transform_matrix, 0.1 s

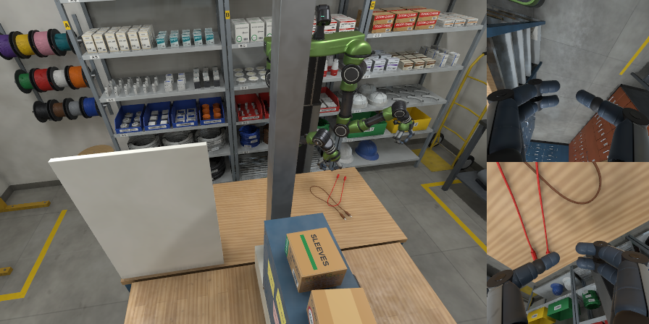R 412 15 101, -11 4 -99, -51 -86 2, 21, tips 0 -20 130, 12 19 131, -12 19 131. L 304 523 151, 22 4 -97, -17 98 0, 22, tips 0 20 130, 12 -19 131, -12 -19 130. Base. Camera 1509 -594 1113, -78 8 -63, 13 99 -3
right matrix: 0.853 -0.510 -0.108 0.412 -0.509 -0.860 0.043 0.015 -0.114 0.018 -0.993 0.101; gripper: 0.021; thumb: 0.000 -0.020 0.130; index: 0.012 0.019 0.131; middle: -0.012 0.019 0.131
left matrix: -0.960 -0.174 0.220 0.304 -0.170 0.985 0.038 0.523 -0.223 -0.001 -0.975 0.151; gripper: 0.022; thumb: 0.000 0.020 0.130; index: 0.012 -0.019 0.131; middle: -0.012 -0.019 0.130
base: 0.000 0.000 0.000

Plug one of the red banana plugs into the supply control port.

right matrix: 0.853 -0.510 -0.107 0.411 -0.508 -0.860 0.043 0.014 -0.114 0.017 -0.993 0.101
left matrix: -0.960 -0.174 0.221 0.304 -0.170 0.985 0.039 0.522 -0.224 0.000 -0.975 0.151; index: 0.012 -0.020 0.130; middle: -0.012 -0.020 0.130
base: 0.000 0.049 -0.002
